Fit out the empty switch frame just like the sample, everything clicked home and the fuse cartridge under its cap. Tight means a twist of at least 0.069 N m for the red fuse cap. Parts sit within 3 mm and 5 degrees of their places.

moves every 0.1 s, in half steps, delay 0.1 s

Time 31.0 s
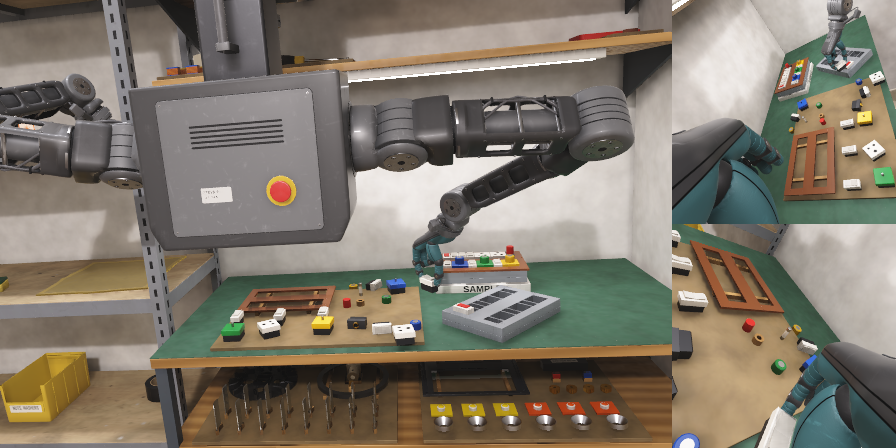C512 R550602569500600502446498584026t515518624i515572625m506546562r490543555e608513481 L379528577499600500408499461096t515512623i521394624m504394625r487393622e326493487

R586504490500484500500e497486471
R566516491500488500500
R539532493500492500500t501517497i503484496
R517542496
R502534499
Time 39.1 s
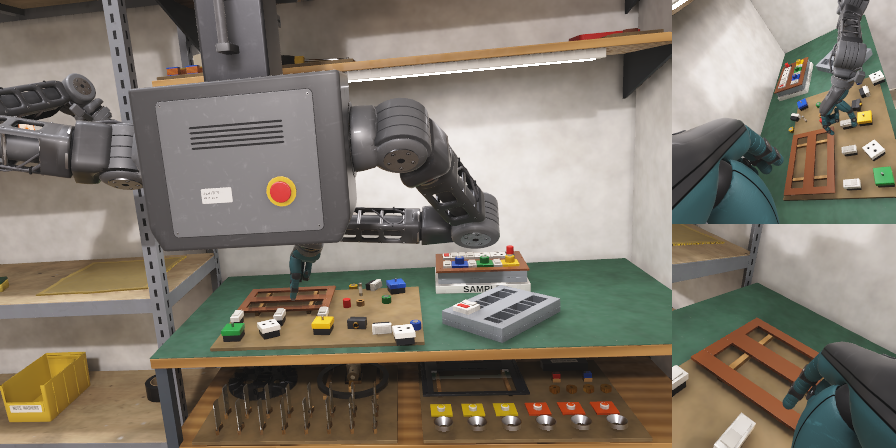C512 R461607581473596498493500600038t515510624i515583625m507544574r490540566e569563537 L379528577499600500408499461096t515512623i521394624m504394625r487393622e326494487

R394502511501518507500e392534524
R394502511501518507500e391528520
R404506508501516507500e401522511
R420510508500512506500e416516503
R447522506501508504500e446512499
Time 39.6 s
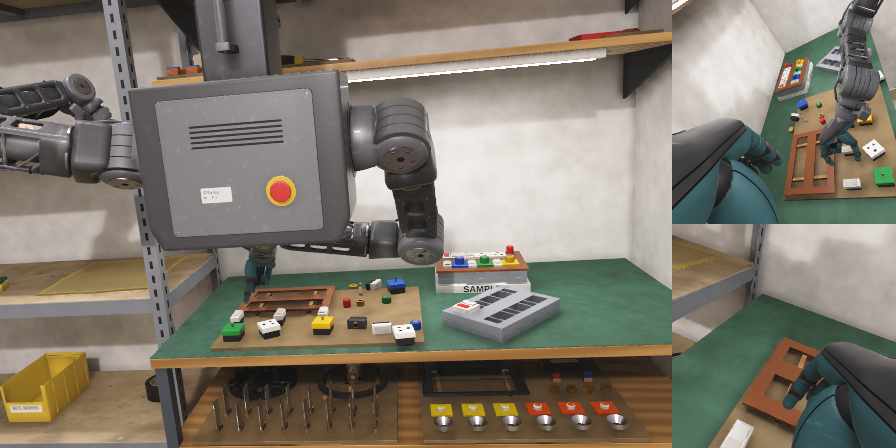C512 R432608585466594503509500600038t515510624i515583625m507544574r490540566e537572544 L379528577499600500408499461096t515512623i521394624m504394625r487393622e326493487

R477532504
R497530500
hold
hold
hold
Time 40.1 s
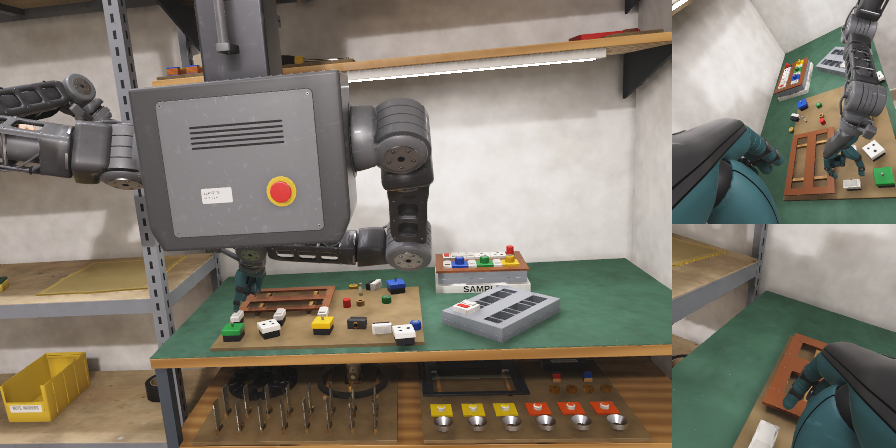C512 R429613585465594504510500599038t515510624i515583625m507544574r490540566e534574543 L379528577499600500408499461096t515512623i521394624m504394625r487393622e326494487

hold
hold
hold
R501500502
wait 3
R494518500
R487536500502500499500
R484540500
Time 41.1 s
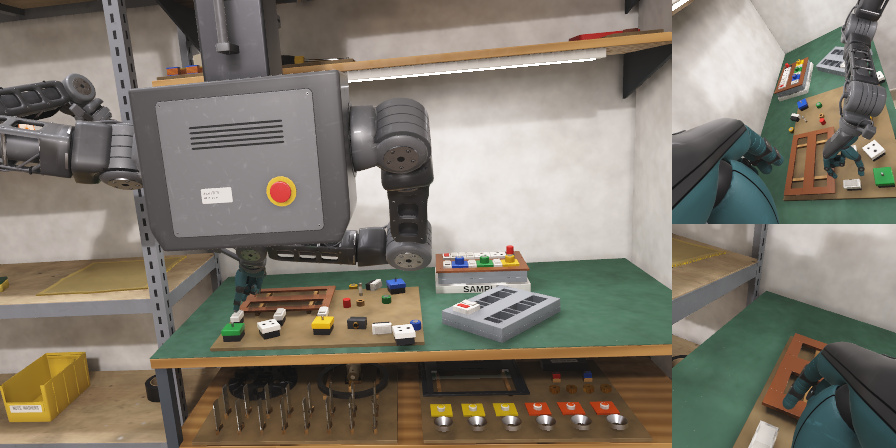C512 R429614586465594504510500599038t515510624i515583625m507544574r490540566e534574542 L379528577499600500408499461096t515512623i521394624m504394625r487393622e326494487

R487534500
R493520501
R498508501
hold
Rt500507500i500494500
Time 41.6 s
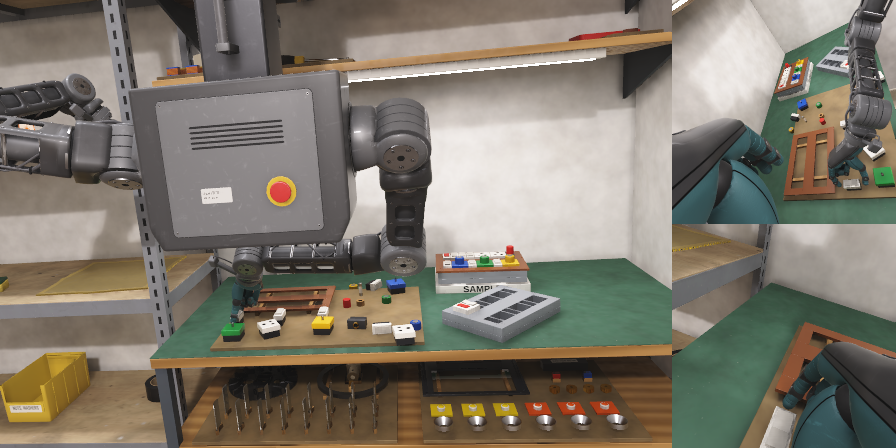C512 R427622586466594504510499599038t515510624i515583625m507544574r490540566e531576541 L379528577499600500408499461096t515512623i521394624m504394625r487393622e326494487

Rt500505500i500496500
Rt501519498i501482498m500500498r500500498
Rt500504500i500495500m500500501r499500500
Rt500498500i500499500r500500501
Rt501515497i502484497m499500500r500500499
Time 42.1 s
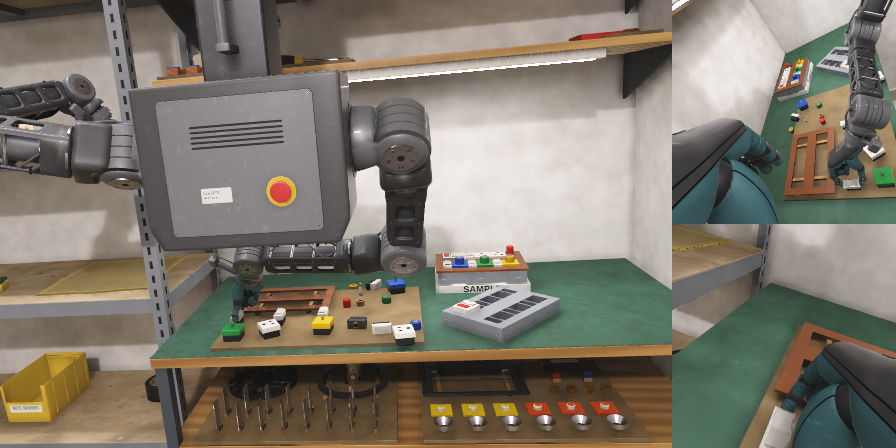C512 R427622586466594504510499599025t515519624i515575625m507544573r490540565e531576541 L379528577499600500408499461096t515512623i521394624m504394625r487393622e326494487

Rt503533490i504467490m500500497r500500497
Rt504545482i506458482r500500497
R500496500t504541485i506461484m500500497r500500497
R500476500t504539486i506462485m500500497r500500497e501490510
R507456499t503534489i505466488m500500497e509486513
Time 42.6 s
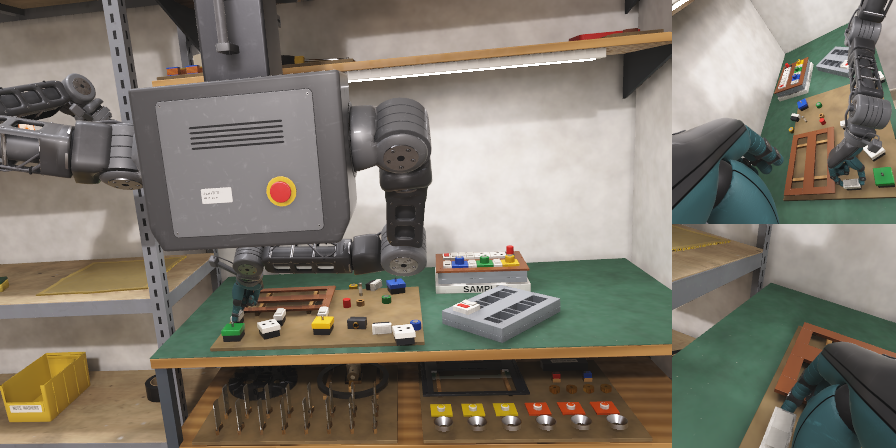C512 R427621586466594504510499599023t515520624i515573625m506544571r490540562e531575541 L379528577499600500408499461096t515512623i521394624m504394625r487393622e326493487

R537452497500494500500t502528492i504472492m500500497r500500497e543486511
R571462494499490498500t502521495i503479495m500500497r500501497e582486504
R599476492499486498500t501517497i502484497m500500497e608480494
R608488492500484500500t501512498i502487498m500500497r500501497e620474484
R613492491500482500500t501510498i501489498m500500497r500501498e624468473
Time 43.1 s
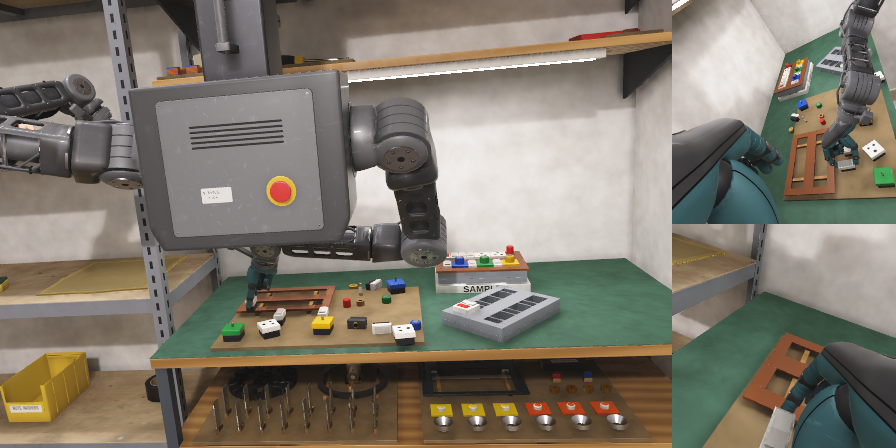C512 R440611585466594502504499600024t515519624i515574625m506544566r490541558e545571542 L379528577499600500408499461096t515512623i521394624m504394625r487393622e326493487

R613494491498482501500t501511498m500501498e621460466
R610494490498482501500t501516497i501485497r500502499e615450460
R610494490500482500500t502522495i503478494m500501499e610442453
R613494491500482500500t502525494i503476493e603436449
R613496491499484498500e597430444
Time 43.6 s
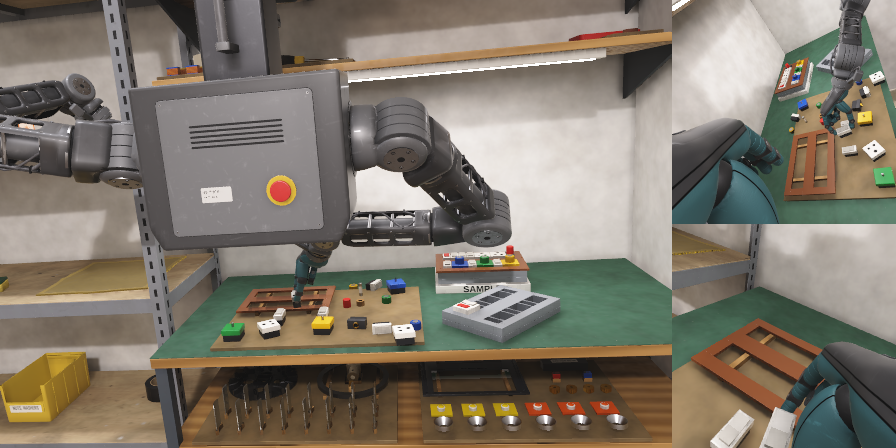C512 R469609581466594497488499599025t515519624i515574625m506545563r490543556e577560532 L379528577499600500408499461096t515512623i521394624m504394625r487393622e326493487

R613494491499484498500t502526494i503476494
R611494492500484500500i503475493
R611494492500482500500
R611494492500482500500t502524494i502476494
R611494492498482501500t502522495i502478495
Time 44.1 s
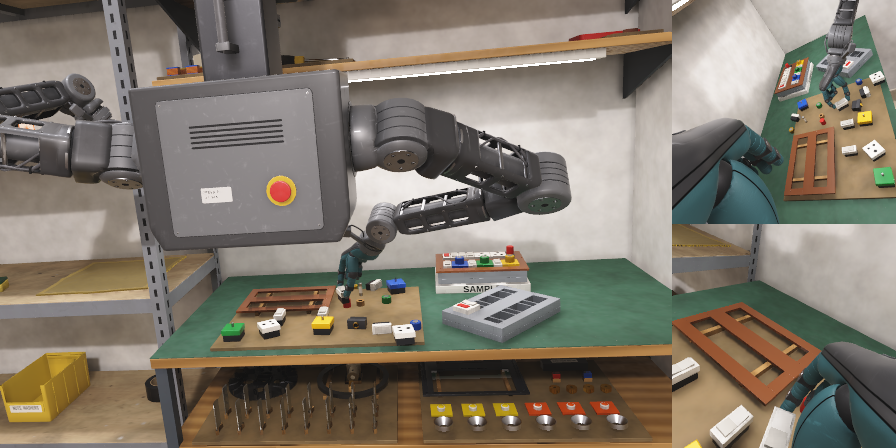C512 R499608578468594492472498596024t515520624i515573625m506545563r490544556e598541515 L379528577499600500408499461096t515512623i521394624m504394625r487393622e326493487

R612496489498482501500t502520495i502480495
R610494490500484500500t501519496i502481496
R607494490499484498500t501516497i502484497
R606496491499484498500t501515497
R606494491500482500500t501514498i502485497
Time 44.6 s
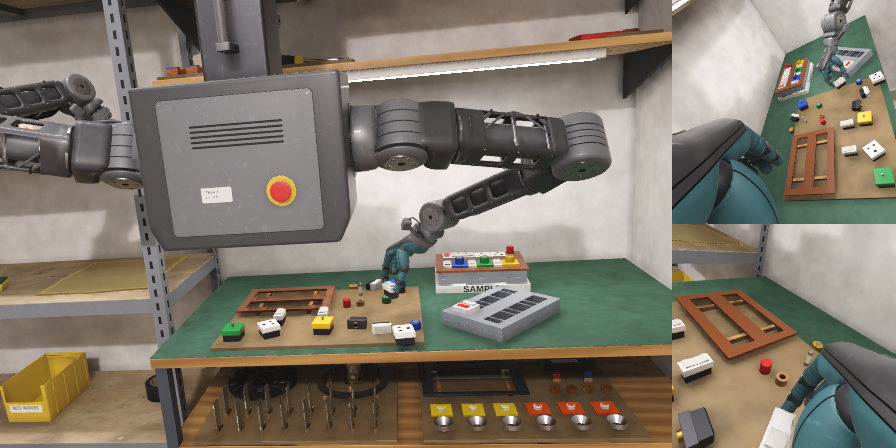C512 R528606575469594487458499591025t515519624i515574625m506545563r490544556e607524498 L379528577499600500408499461096t515512623i521394624m504394625r487393622e326493487

R607494490500482500500
R607494490500482500500
R607492490501482502500t501515497
R608492492501482502500
R600496491500482500500
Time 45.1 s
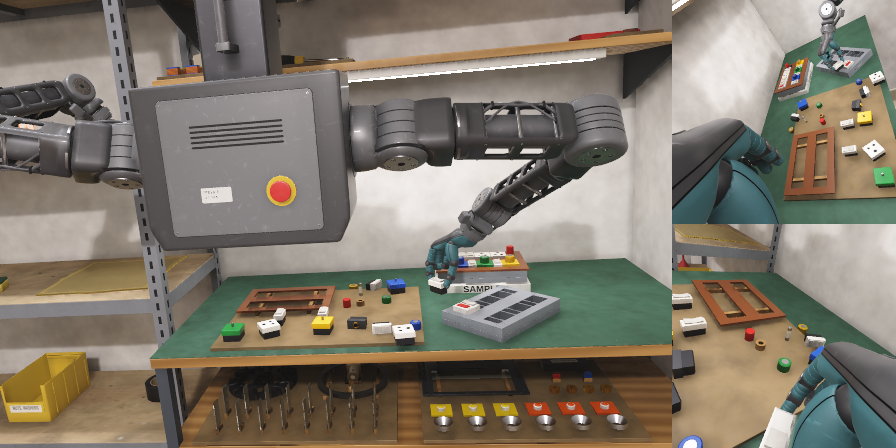C512 R557605573472594483445498583025t515519625i515574625m506545563r490544556e608517487 L379528577499600500408499461096t515512623i521394624m504394625r487393622e326493487

R586502493500484500500
R556518495500490500500t501516497i502484497
R526534496
R504530499
hold
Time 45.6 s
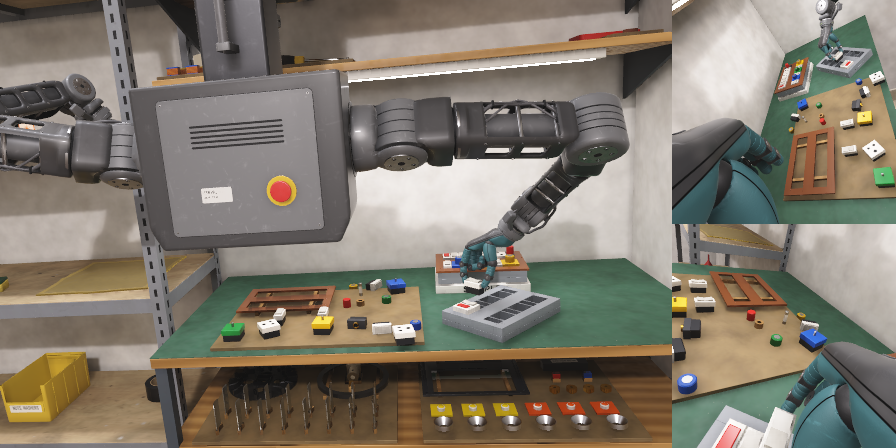C512 R576609570473594480436498577025t515519624i515574626m506545563r490544556e608518488 L379528577499600500408499461096t515512623i521394624m504394625r487393622e326493487

R500502500
hold
hold
hold
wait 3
R500514500498500501500
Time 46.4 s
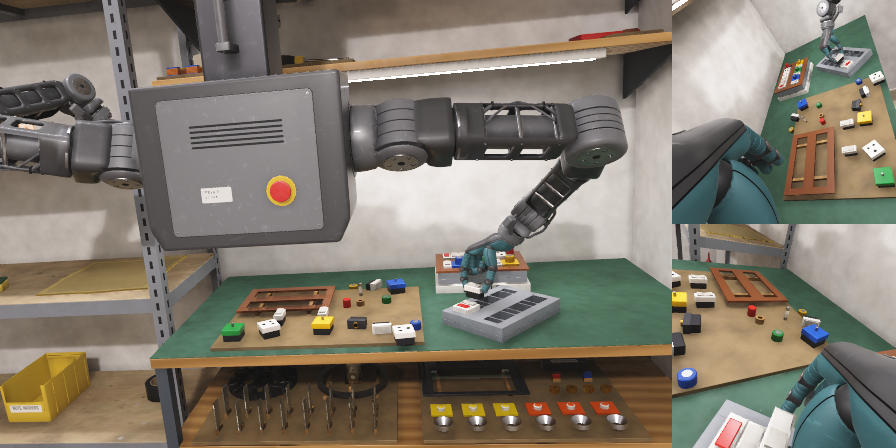C512 R576609570474594480436498577025t515519624i515574626m506545563r490544556e608518488 L379528577499600500408499461096t515512623i521394624m504394625r487393622e326493487

R500528500497500503500
R500528500
R500520500
R500514500
R500514500
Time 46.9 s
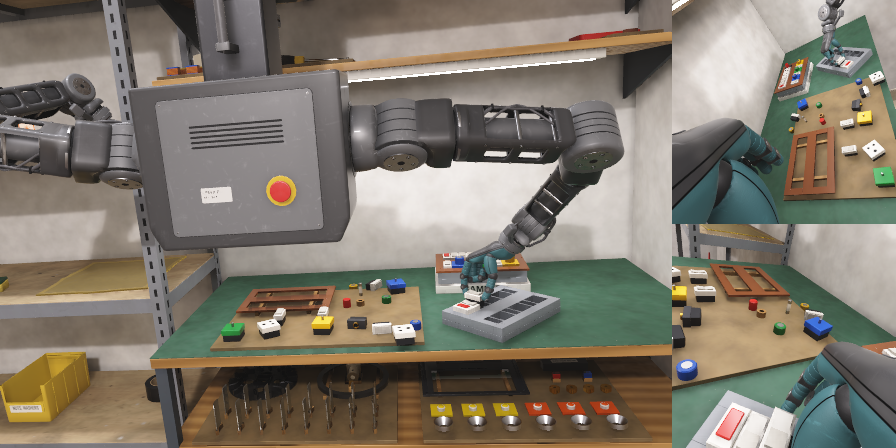C512 R576615570472594479436498577025t515519624i515574626m506545563r490544556e608520490 L379528577499600500408499461096t515512623i521394624m504394625r487393622e326493487

R500518497
R499522496
R499518496t500515497i502485497
hold
Rt500518496i502483496
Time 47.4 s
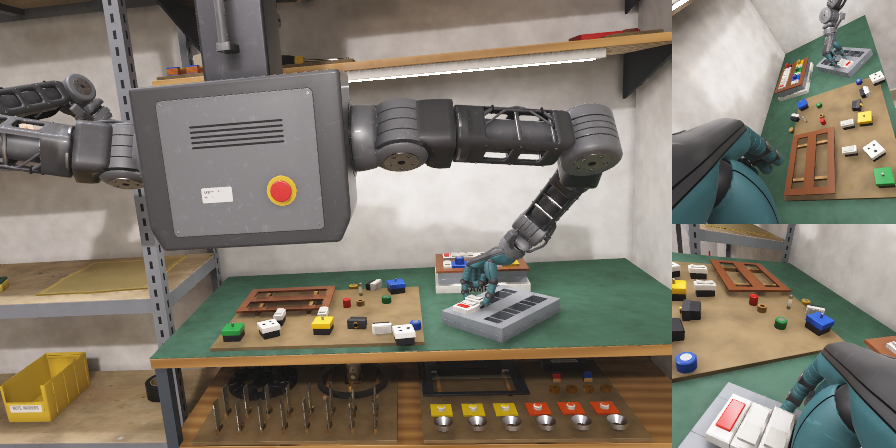C512 R576618570472594479436498577025t516519624i515573626m506545563r490544556e607521492 L379528577499600500408499461096t515512623i521394624m504394625r487393622e326493487

Rt500519496i502482496
Rt500521495i502480495
R499510496
R499514496t500516497i502485497
R499508498t500505499i501495499
R500500500t500499500i500501500
R498498501t499497500i499503500
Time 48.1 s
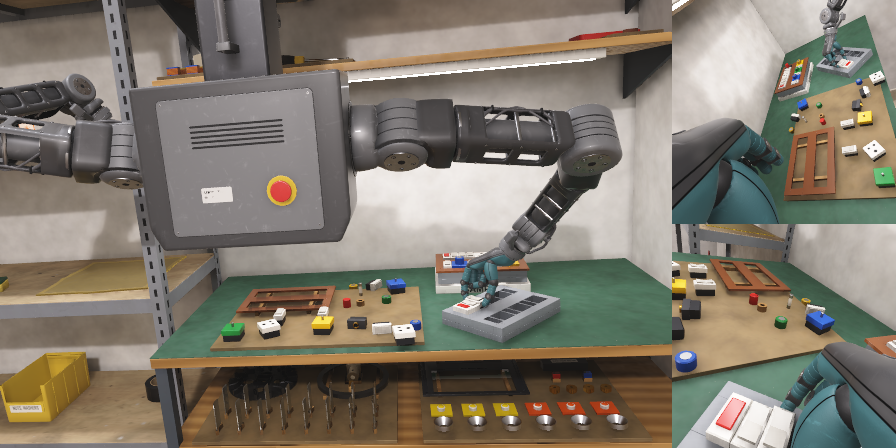C512 R576618570472594479436498577025t516519624i516574625m506545563r490544556e607522492 L379528577499600500408499461096t515512623i521394624m504394625r487393622e326493487

R498496501t500495500i500505500
R500488500t499494500i499507500m500499505r500498504
R500480500i500505500m500499506r500497506
R500476500t499498500m500500506r500498507
R500480500502500499500m500500506r500499506
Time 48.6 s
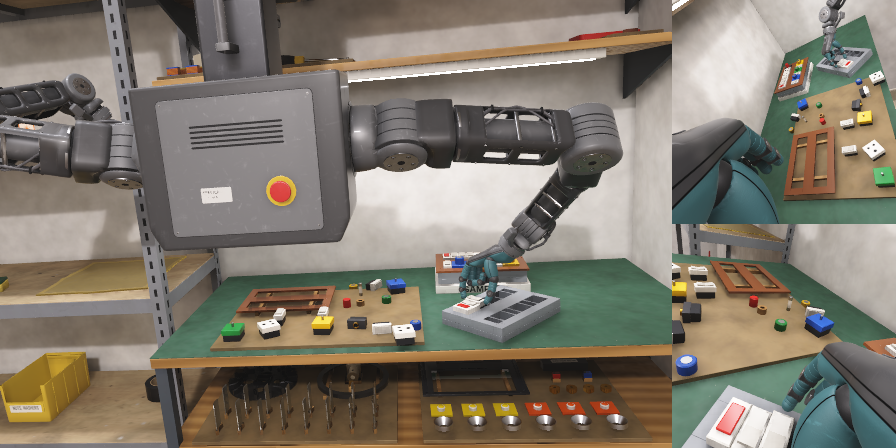C512 R575615570473594479436498577036t515512624i515581625m506544568r490541560e608520491 L379528577499600500408499461096t515512623i521394624m504394625r487393622e326493487

R500486500505500493500t500501500i500499500m500500505r500499504
R499492498509500489500t500507500i500494500m500499505r500499503
R497494497511500485500t500512500i500488500
R497496497511500485500t500512500i500488500m500500501r500500501
R496498498511500485500t500510500i500488500
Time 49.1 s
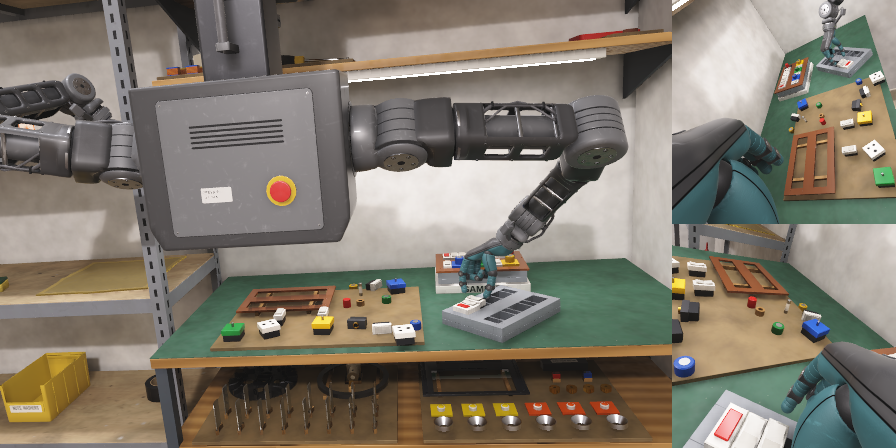C512 R576613570480597484436499577027t515517624i515576626m506543574r490540566e608517487 L379528577499600500408499461096t515512623i521394624m504394625r487393622e326493487

R496498498511500485500t500509500i500494500
R497500497511500485500t500508500i500494500
R499500498511500485500t500503500i500495500
R496502498511500485500t500499500i500498500
R496504498511500485500t500508498i501490497m500500499r500500499
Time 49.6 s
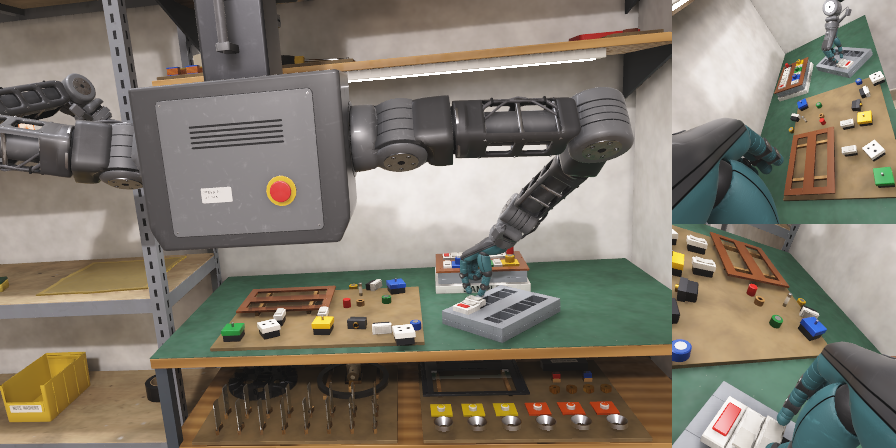C512 R575612570493600494436500577008t515531624i515563626m506544574r490540566e608515483 L379528577499600500408499461096t515512623i521394624m504394625r487393622e326493487

R497512497508500491500t500502500i500499500m499500500r500501500
R499520498t501506498i501493498m500500499r500500499
R500524494t501510497i502490497m500500497r500500497
R501534489t499498501i499506502m500500501r500500501
R499540483i499508503r500500501
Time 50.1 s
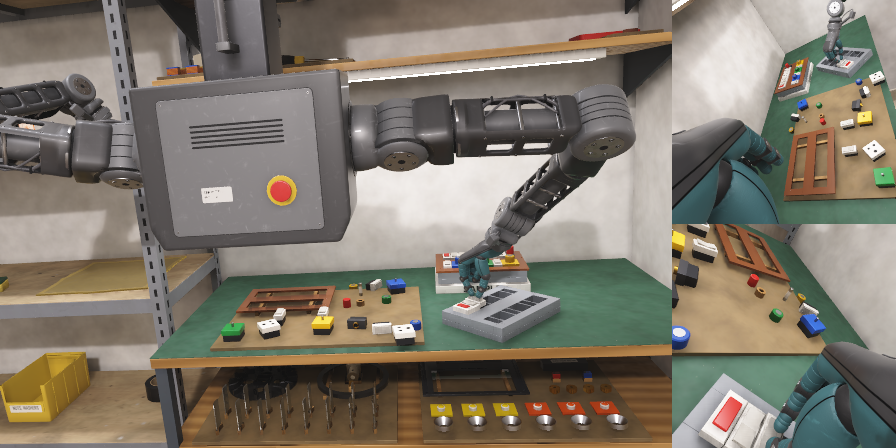C512 R575614570500600500436500577000t516536623i517553623m506544573r490540565e608514482 L379528577499600500408499461096t515512623i521394624m504394625r487393622e326493487

R494546484t499497502i499505502m500500501r500500501
R491542484t500500501i500501500m500500497r500500497
R491540484t499497501i499502500
R491540484t499495502i499503501m500500497r500500497
Rt499494502i499503501m500500497r500501497
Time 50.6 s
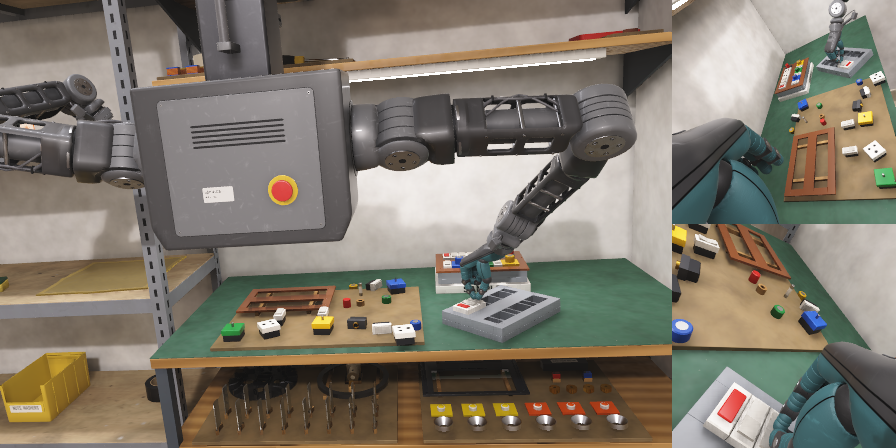C512 R576616570500600501437499577000t516541621i517554623m506544572r490540563e608514482 L379529577499600500408500461096t515512623i521394624m504394625r487393622e326493487

R493536485t500496502i500502501
R492526491t499494503i499504502m500500499r500501500
R492512497t500491503i499508502m500500502r500499504
R493502501t499488503i498511502m500500505r500499505
R493492504t499487503i498512502m500500505r500499504
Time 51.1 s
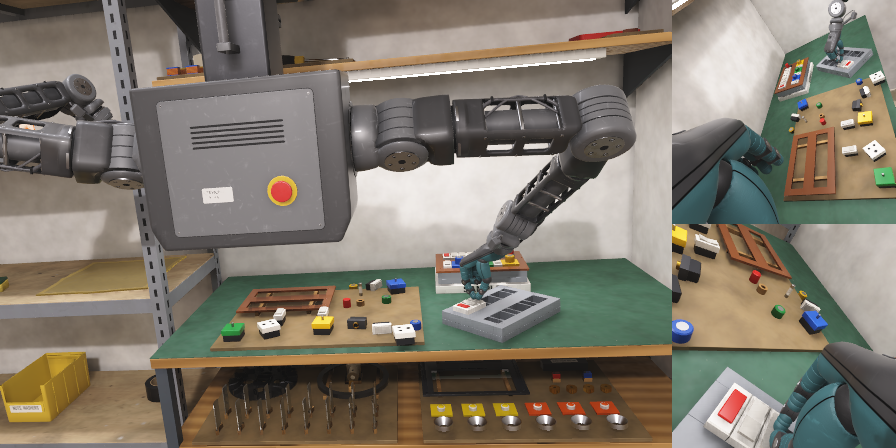C512 R576615570500600500436500577000t515540622i517555623m506544570r490541563e608514482 L379529577499600500408499461096t515512623i521394624m504394625r487393622e326494487

R497472503t500487503i498512503m500500502
R496456501502498499500m500500501
R478454495506490495500t500499500i500501500
R451466489511480491500t500497500i500503500
R433486483514474488500t500485500i500515500
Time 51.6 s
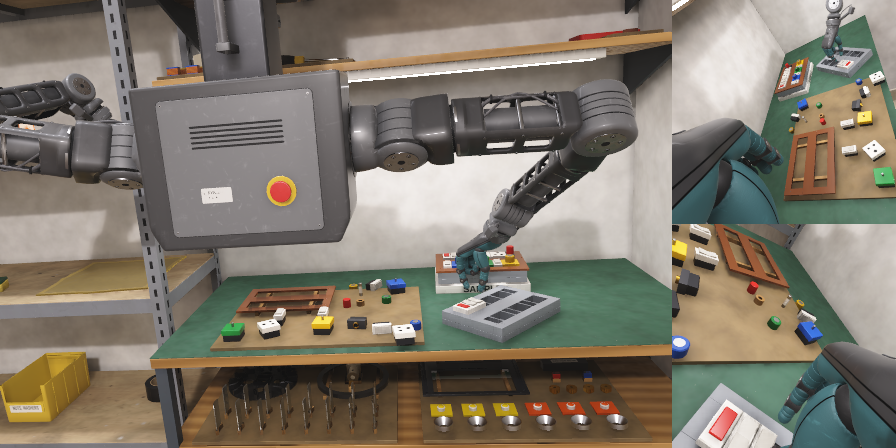C512 R572607570503600503433500574013t515527625i515566626m506544574r490540566e607511479 L379528577499600500408499461096t515512623i521394624m504394625r487393622e326493487

R428500480515470487500t500484500i500516500
R427506479515470487500
R427508479517470489500
R428508480518468490500
R429508479518468490500
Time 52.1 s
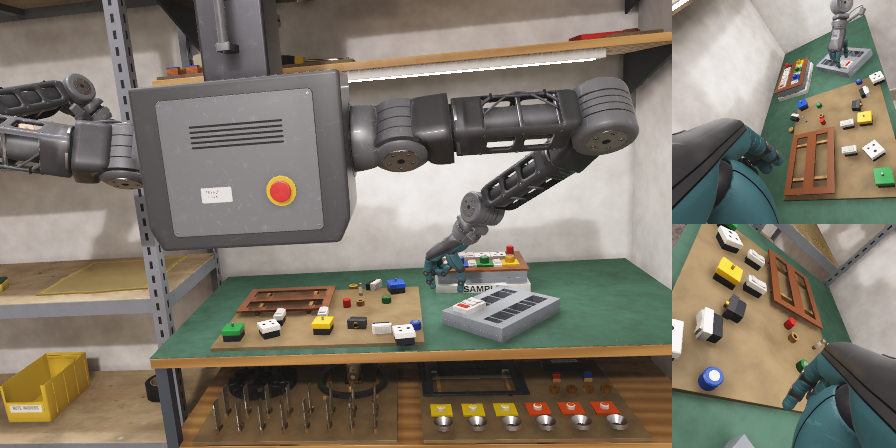C512 R553607565512598519415500553037t515511624i515582626m506544574r490540566e607512480 L379528577499600500408499461096t515512623i521394624m504394625r487393622e326493487

R429508479519470492500
R428508477519470492500
R429508479520470493500
R429508479522468495500
R431508480520468496500
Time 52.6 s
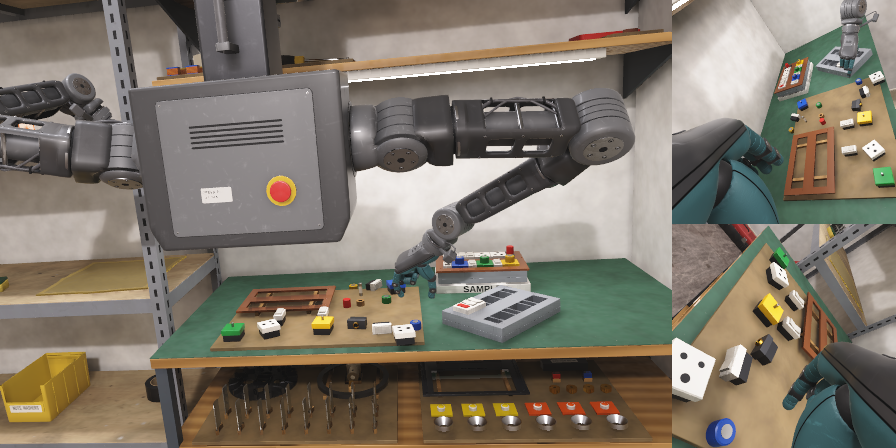C512 R535609560511591539404500528037t515511624i515583626m506544574r490540566e608517485 L379528577499600500408499461096t515512623i521394624m504394625r487393622e326493487

R432508479520470496500
R437514478519472497500
R444520477517476499500
R463530479511486501500
R483534483506494500500
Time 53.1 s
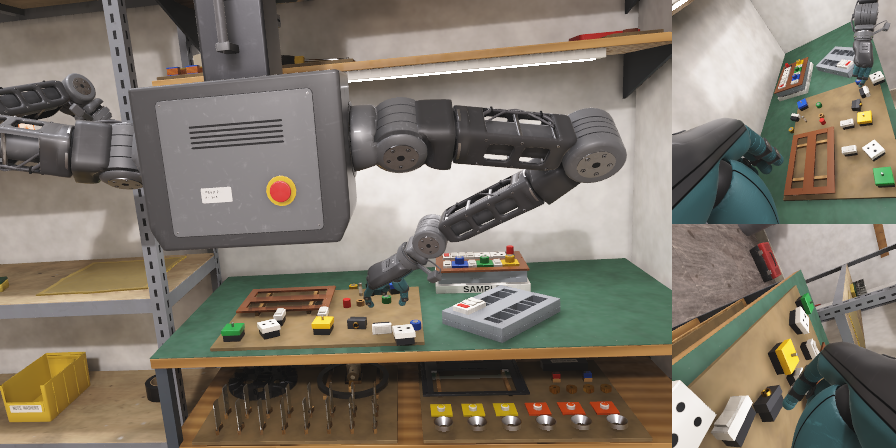C512 R518612556502583556400500503037t515511624i515583626m506544574r490540566e607526490 L379528577499600500408499461096t515512623i521394624m504394625r487393622e326493487

R495524491
hold
hold
hold
R502500499
R502502499
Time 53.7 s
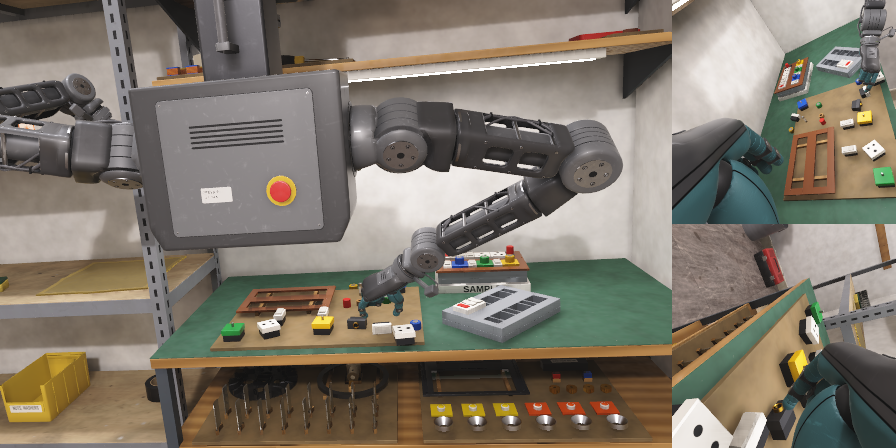C512 R516616554501582557400500502037t515511624i515583626m506544574r490540566e606528490 L379528577499600500408499461096t515512623i521394624m504394625r487393622e326493487

R503518500500498500500
R503536500
R503542500500498500500
R500536500
R500522500
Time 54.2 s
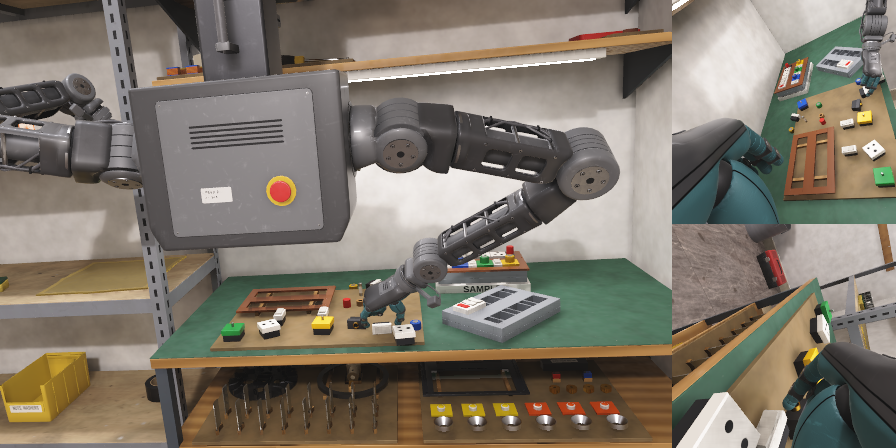C512 R517623554500582557400500501037t515511624i515583626m506544574r490540566e606531491 L379528577499600500408499461096t515512623i521394624m504394625r487393622e326493487

hold
hold
Rt500506500i500494500
Ri500489500
Rt500506500i500494500
Rt500504500i500494500
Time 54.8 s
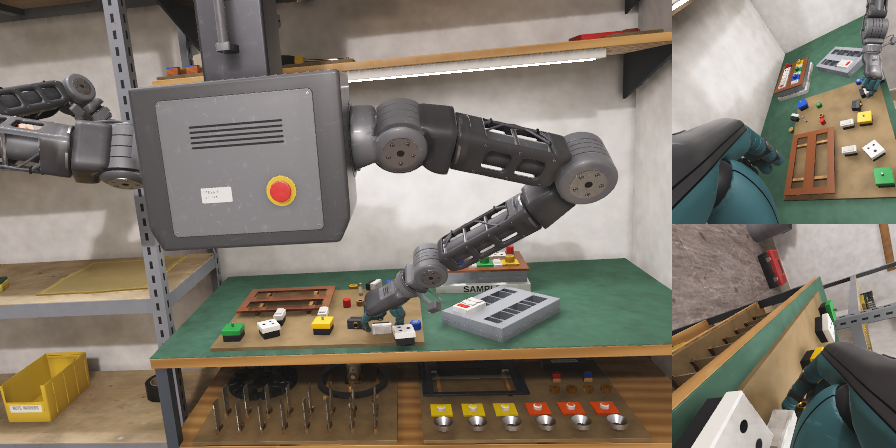C512 R517625554500582557400500501031t515515624i515577626m506544574r490540566e605533492 L379528577499600500408499461096t515512623i521394624m504394625r487393622e326493487

Rt500499500
Rt501515497i502482496m500500498r500500499
Rt503532491i505468489m500500497r500500497
Rt504541486i506462484m500500497
R500496500t503536489i504467487m500500497r500500497
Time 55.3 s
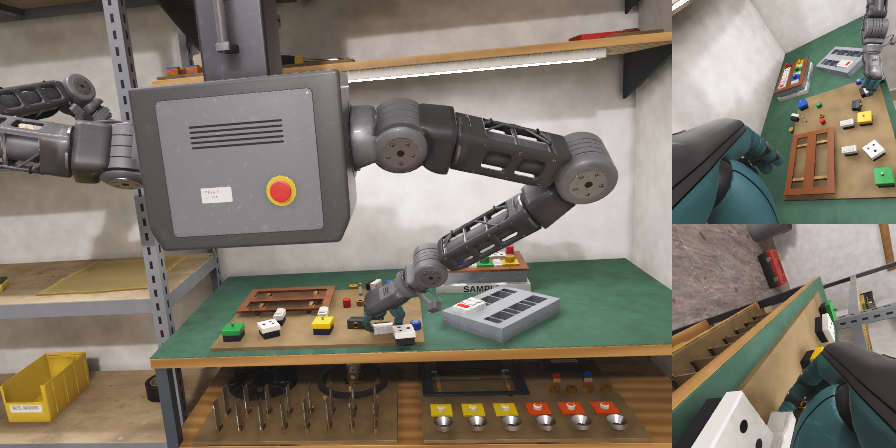C512 R517625554500582557400500501024t514518624i518571625m506544572r490540563e605533492 L379528577499600500408499461096t515512623i521394624m504394625r487393622e326493487

R500478500t504533490i502467488m500500497r500500497
R504456502499500498500t503529492i504472491m500500497
R518450509489506499500t502522495i501478494m500500497r500500497
R531458515479512500500t505518496i494481494m500500497r500501497
R540472519473516502500t506516497i500483496m500500497
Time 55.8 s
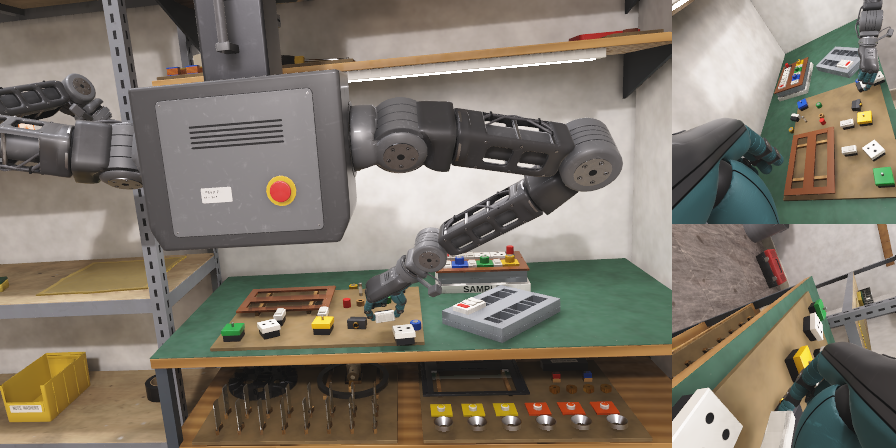C512 R519617555502585552400500504025t514518624i515572625m506544568r490540560e607527491 L379528577499600500408499461096t515512623i521394624m504394625r487393622e326493487

R542482519470518505500t503512499i501488498m500500497r500501498
R548488519467520504500t501509499i501491498m500500497r500501498
R549490521467520504500t499510499i501490498m500501498
R549490521467520507500t499511498r500501499
R549490521465520509500t499514498i502487498m500501499r500501499
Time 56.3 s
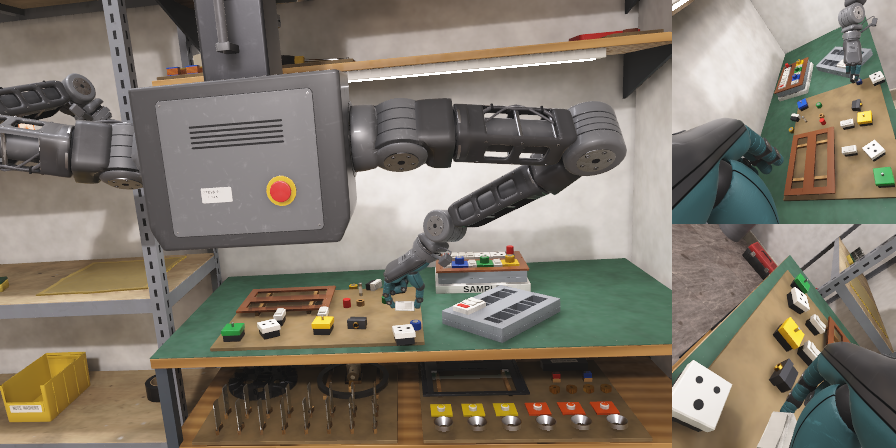C512 R532613559506596526402500520026t517517625i514572625m506544563r490542556e608521489 L379528577499600500408499461096t515512623i521394624m504394625r487393622e326493487

R549490521467520510500t500517497i502484497
R549490521468520509500t501518497i503483496
R551490522469520510500t501516497i502484496
R551492522468520512500t501514498i502486497
R552492521468522514500t500514498
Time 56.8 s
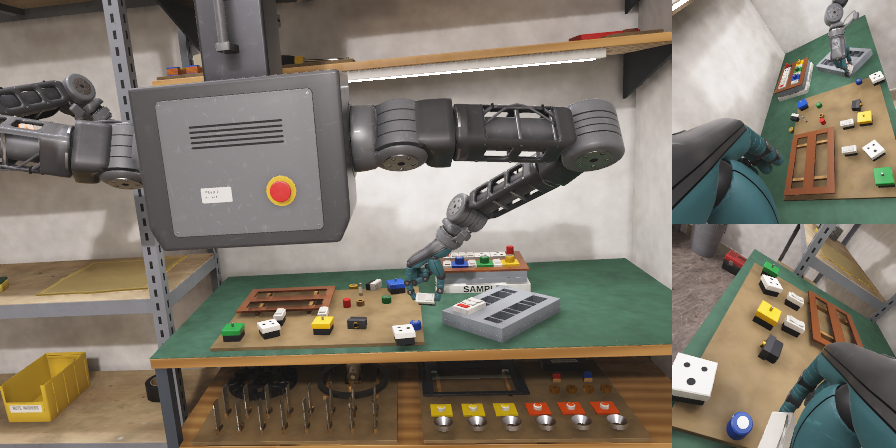C512 R545610563498600497407499538026t516517624i515572625m506545563r490543556e608519490 L379528577499600500408499461096t515512623i521394624m504394625r487393622e326493487

R552492521470520515500
R552492521470520515500t500514498e500502521
R552492521472520516500e498502523
R552492521472520516500e498504525
R554494517472520519500e497510524
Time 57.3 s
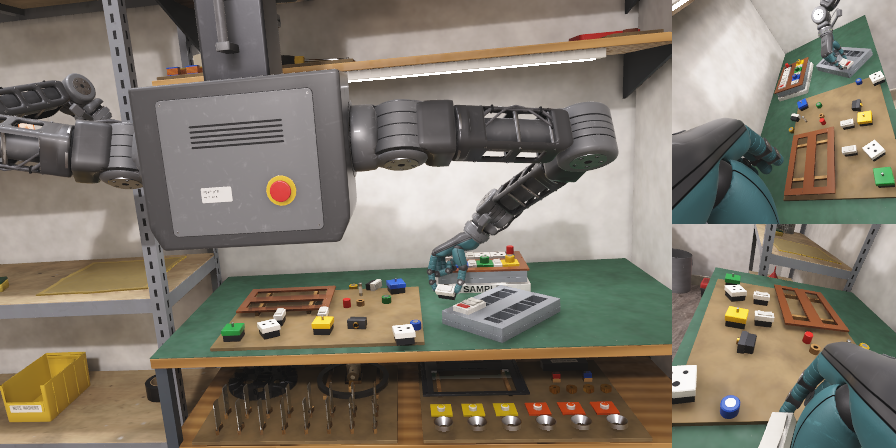C512 R558608568480594472416499554026t515517625i515572626m506545563r490543556e607520495 L379528577499600500408499461096t515512623i521394624m504394625r487393622e326493487

R554494520473520521500
R555496519474518519500
R552494518474518519500
R554494517474520522500t501513498i502487497
R554498517475520524500
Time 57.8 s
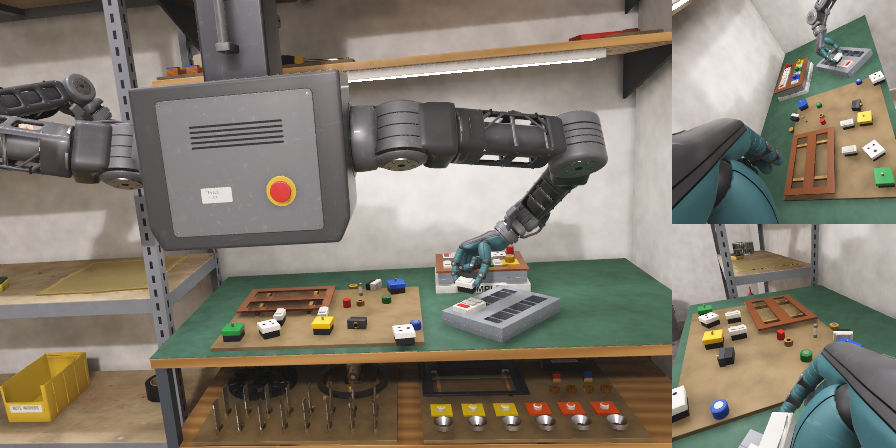C512 R572605572457579456427499568026t515517625i515572626m506545563r490543556e606524502 L379528577499600500408499461096t515512623i521394624m504394625r487393622e326493487

R551502517478518524500t501514498
R537516513485514516500t501516497i501486497
R518534506492506506500t501517497i501485496
R506532500497502503500i501484496
Rt501516497
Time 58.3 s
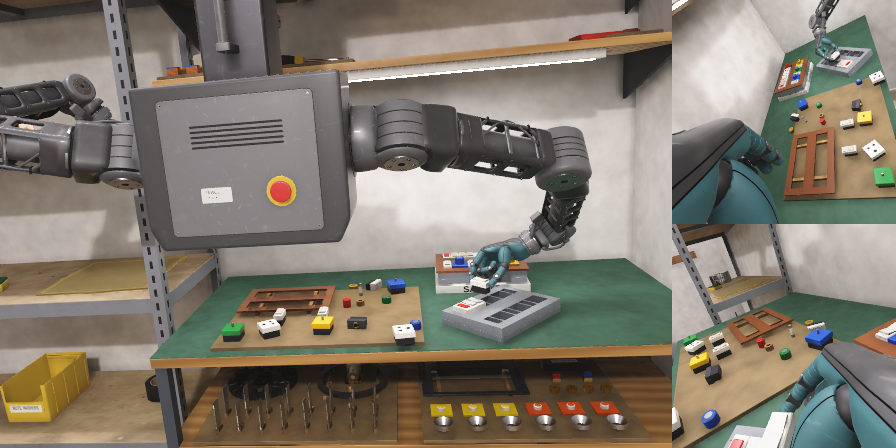C512 R580609575441565452436498577026t515517624i515572625m506545563r490543556e603531510 L379528577499600500408499461096t515512623i521394624m504394625r487393622e326493487

Ri502485497
hold
hold
R498510501t500514498i502485497e497514503
R497524503e492526506
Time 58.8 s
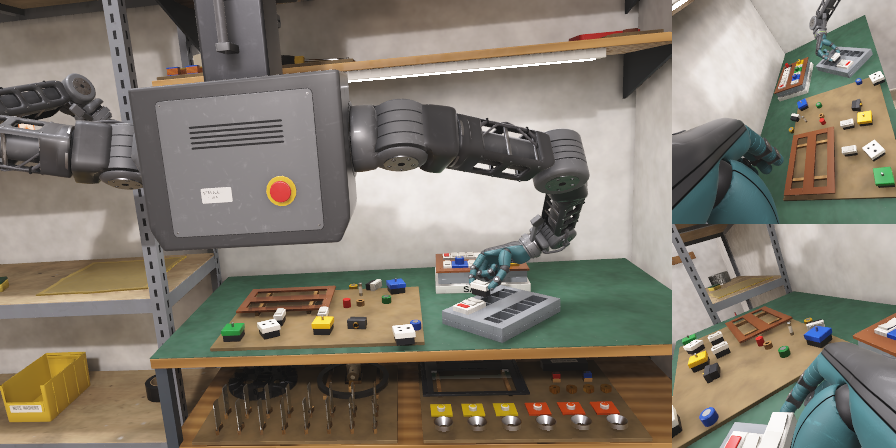C512 R581610575441565452436498577026t515518624i514572625m506545563r490543556e602532511 L379528577499600500408499461096t515512623i521394624m504394625r487393622e326493487

R496530501t500513498i502486497e490528506
R497524500i502487497e492522506
R500516500t501513498e494516502
R500512500e497514503
R500516500t501515497i502486497e494514502
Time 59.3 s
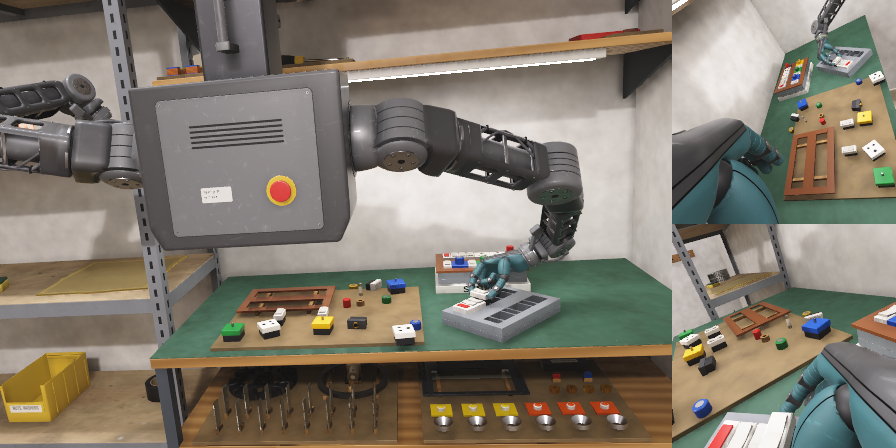C512 R580616575441564452436498577026t515517624i515571625m506545563r490543556e600538512 L379528577499600500408499461096t515512623i521394624m504394625r487393622e326493487

R499522498t500519496i502484496e493518504
R497520497t499522496i502482496
Rt498524495i502479494
Rt499527494i503476493
Rt499524495i503478494
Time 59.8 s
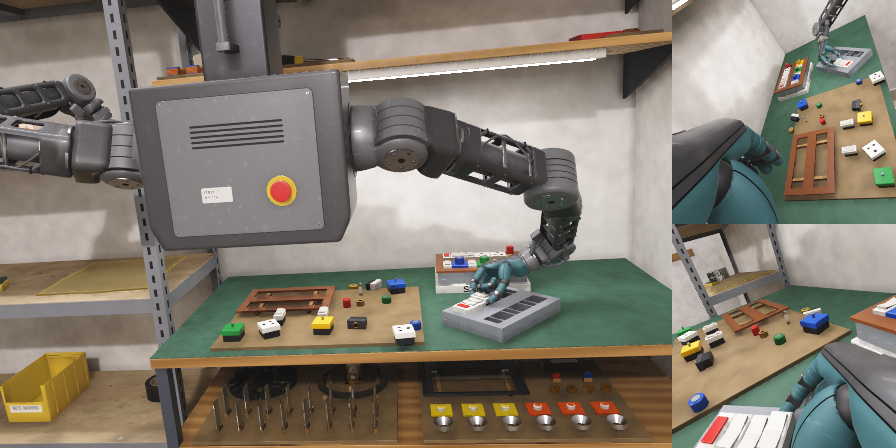C512 R580619575441565452436498577026t516517624i515571625m506545563r490543556e599541513 L379528577499600500408499461096t515512623i521394624m504394625r487393622e326493487

Rt499522495i503479494
R496510495t498521496i502480495
R498514494t498519497i502482496
R497510497t499509499i501492499
R499500498t500499500i500501500e499508496
R499498498t499498500i499503500e499508493
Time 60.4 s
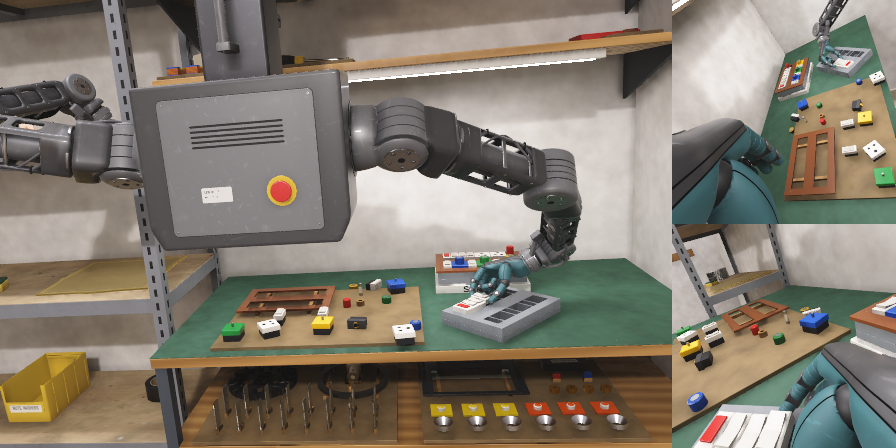C512 R580619575441565452436498577027t517516624i516571626m506545563r490543556e599541513 L379528577499600500408499461096t515512623i521394624m504394625r487393622e326493487

R499498498t500496500i500504500e500506494
R498490501t499494500i500508500m500499504r500499503
R500480500i500507500m500498507r500499505
R500474500t499500500m500499508r500499505
R500476500t499502500m500500506r500499506
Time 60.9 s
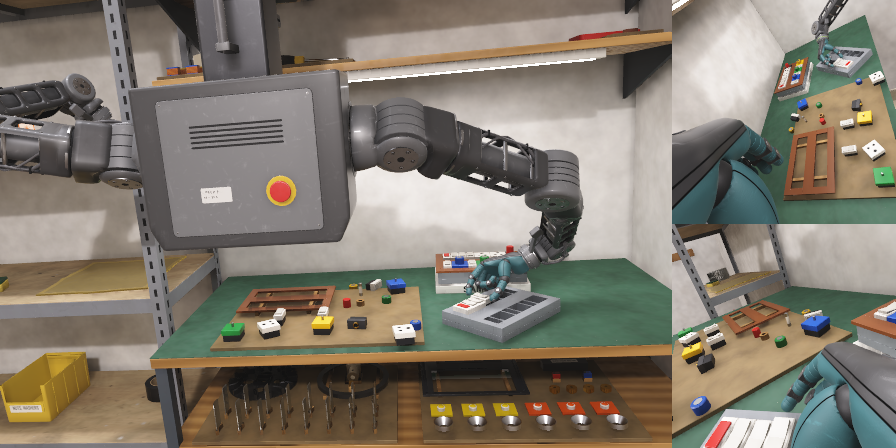C512 R580615575441565452436499577037t516510624i516581626m506543569r490542560e600540510 L379528577499600500408499461096t515512623i521394624m504394625r487393622e326493487

R499484498505500493500m500500505r500499505
R497490497514500483500t499503500i499498500r500499505
R499492496520500475500t500512500i500488500m500500502
R496492495522500473500i500488500
R496492495523500475500t500511500i500487500
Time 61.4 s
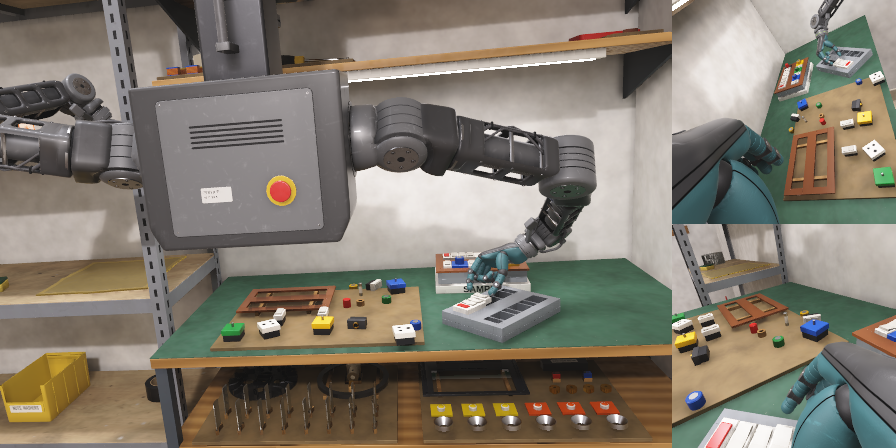C512 R580613575452579461436499577022t515521625i515572626m506543574r490540566e605532502 L379528577499600500408499461096t515512623i521394624m504394625r487393622e326493487

R496494495522500476500t500510500i500492500
R497496497520500475500t500509500i500494500
R497498497522500473500t500504500i500495500
R496498495522500473500i500497499
R495498494520500475500t500509497i501489497m500500499r500500498
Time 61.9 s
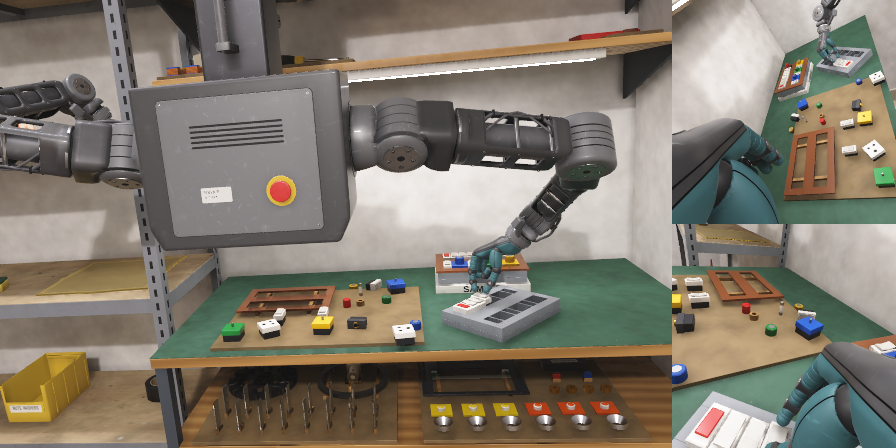C512 R580612574471593476436500577007t515531625i515563626m506543574r490540566e607524494 L379528577499600500408499461096t515512623i521394624m504394625r487393622e326493487

R495500494520500475500t500502499i500497499m500500501r500500499
R496500495522500473500t500508498i501493498m500500499r500500498
R496500495522500473500t501511497i502490497m500500497r500500497
R496502495520500475500t501512496i502489496
R495510497517500483500t500493502i499508503m500500502r500500502
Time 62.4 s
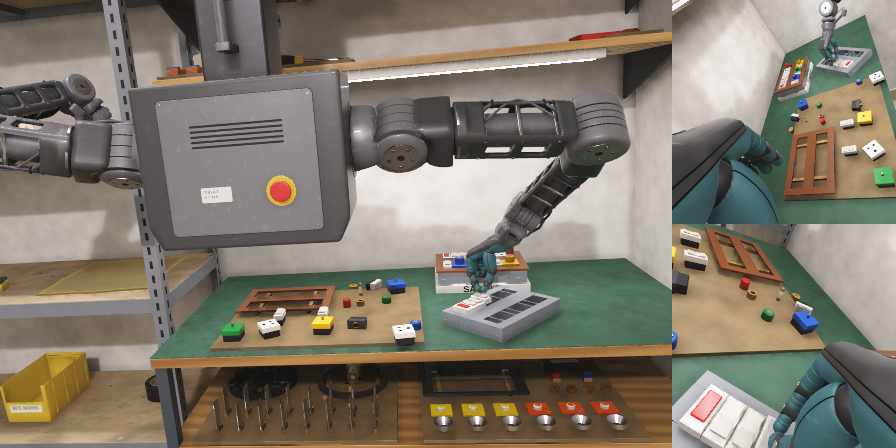C512 R580612574495600495436501577000t516540622i517552623m507543572r490540563e608516486 L379528577499600500408499461096t515512623i521394624m504394625r487393622e326493487

R497518497i498510503m500500502
R499524496502500499500t499492502m500500502
R499532490t499494502m500500501
R497542484t498494502i498509502
R497548479t498494502i498512503
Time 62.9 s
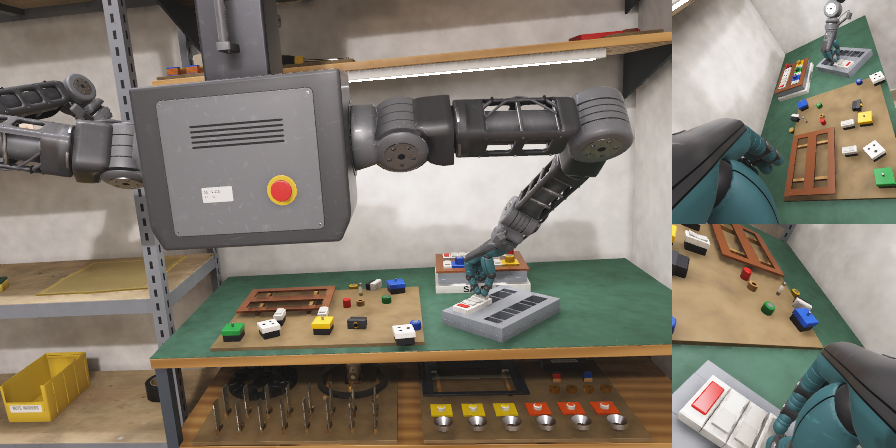C512 R580615574500600501436499577000t516537623i516556624m507543574r490540566e608515484 L379528577499600500408499461096t515512623i521394624m504394625r487393622e326493487

R496546480t498491503i498510503
Rt498489503i498511503
Rt498488503i498511503
Rt498487503i498512503
Rt497483504i497516503
R494536487t498480504i497519503
R496522493t498478504i497520503
